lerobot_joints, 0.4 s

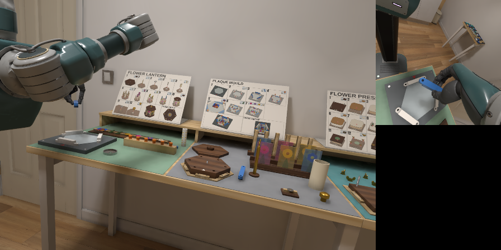R joints 119 8 -109 93 -30 64 106, 379 149 192, 8 -7 -99, -76 64 -11, 12, tips 15 31 125, 24 58 126, 6 59 126, -10 43 56, -22 42 51. Torso joints 659. Base. Camera -257 -688 334, 89 41 -20, 44 -89 10
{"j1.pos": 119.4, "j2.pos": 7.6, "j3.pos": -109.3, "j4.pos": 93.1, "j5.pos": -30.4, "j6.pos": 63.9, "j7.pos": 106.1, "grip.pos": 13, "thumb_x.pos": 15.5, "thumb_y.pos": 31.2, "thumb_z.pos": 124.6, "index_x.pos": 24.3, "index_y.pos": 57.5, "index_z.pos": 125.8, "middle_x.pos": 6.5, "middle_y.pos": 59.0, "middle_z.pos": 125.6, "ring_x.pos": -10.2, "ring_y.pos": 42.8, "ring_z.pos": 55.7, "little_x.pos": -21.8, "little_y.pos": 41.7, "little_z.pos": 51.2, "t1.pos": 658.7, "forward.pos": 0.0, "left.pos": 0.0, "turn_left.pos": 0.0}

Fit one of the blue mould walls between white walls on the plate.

{"j1.pos": 116.8, "j2.pos": -1.6, "j3.pos": -112.4, "j4.pos": 93.9, "j5.pos": -33.4, "j6.pos": 48.4, "j7.pos": 117.6, "grip.pos": 0, "thumb_x.pos": 16.9, "thumb_y.pos": 40.7, "thumb_z.pos": 122.3, "index_x.pos": 23.3, "index_y.pos": 52.3, "index_z.pos": 124.6, "middle_x.pos": 5.8, "middle_y.pos": 55.6, "middle_z.pos": 124.3, "ring_x.pos": -10.5, "ring_y.pos": 42.2, "ring_z.pos": 56.1, "little_x.pos": -21.2, "little_y.pos": 40.8, "little_z.pos": 52.1, "t1.pos": 660.0, "forward.pos": -0.1, "left.pos": 0.1, "turn_left.pos": 0.0}
